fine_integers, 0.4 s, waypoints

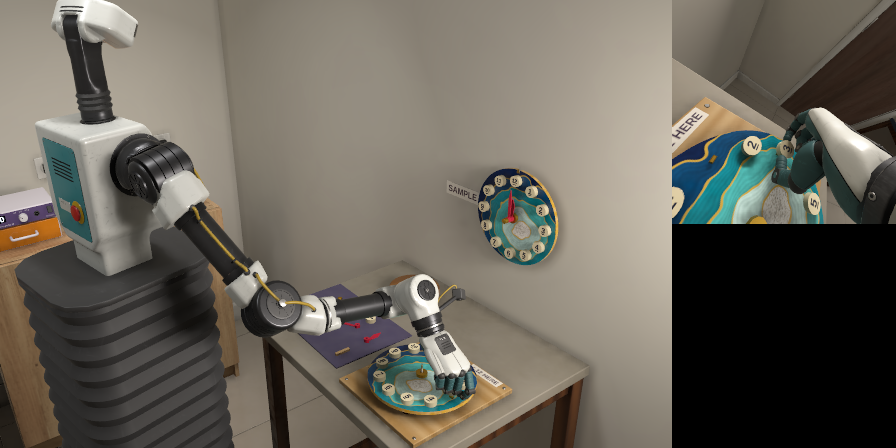R 343 -640 851, 0 0 -100, -25 -97 0, 12, tips 17 27 107, 19 64 108, 6 45 62, -10 43 56, -22 42 51. Base. Camera -584 -1231 1729, 65 64 -41, 69 -72 -4
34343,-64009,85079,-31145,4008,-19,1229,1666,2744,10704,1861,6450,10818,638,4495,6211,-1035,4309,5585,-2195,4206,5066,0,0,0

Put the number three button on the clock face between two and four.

34345,-64024,83508,-31118,4143,-10,0,1666,3244,10404,1861,5650,10418,636,4498,6201,-1074,4264,5551,-2139,4175,5082,-6,0,-7
